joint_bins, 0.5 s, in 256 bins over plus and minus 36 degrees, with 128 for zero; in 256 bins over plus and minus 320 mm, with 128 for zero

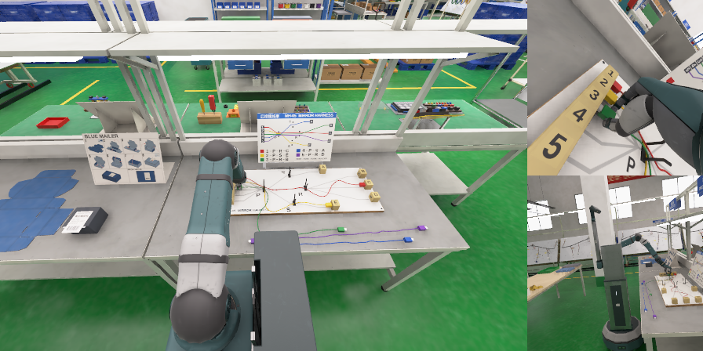R joints 93 63 87 -7 -2, 45 -645 868, -3 -1 -100, -1 -100 1, 7, tips 16 31 124, 16 61 125, 6 45 62. Torso joints 756. Base. Head -92 46. Camera -63 92 1709, -2 -70 -72, -100 3 0

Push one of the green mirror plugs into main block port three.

126 128 128 128 128 0 128 128 128 128 128 128 128 128 128 128 128 128 128 128 128
